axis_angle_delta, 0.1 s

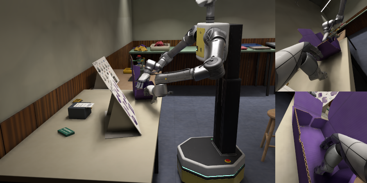R 558 -46 798, 1 0 -100, 68 73 1, 76, tips 11 5 134, 25 97 135, 7 97 135, -11 97 131. L 534 267 837, 17 -54 -83, -25 79 -56, 56, tips 13 -15 134, 24 -87 135, 6 -87 135, -11 -87 131. Base. Camera 695 1998 1385, -4 -96 -28, -100 5 -3

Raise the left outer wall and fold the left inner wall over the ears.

right position: -0.1 -0.1 -1.4; rotation: -0.07 0.99 0.09 0.9; gripper: 7.2; thumb: 0.1 0.7 0.0; index: 0.0 0.1 0.0; middle: 0.1 0.7 0.2; ring: 0.0 0.0 0.0
left position: 0.3 -3.2 1.9; rotation: -0.94 -0.31 -0.10 7.4; gripper: 5.7; index: 0.0 0.0 0.0; middle: 0.0 0.0 0.0; ring: 0.0 0.0 0.0
base: 0.0 0.0 0.0
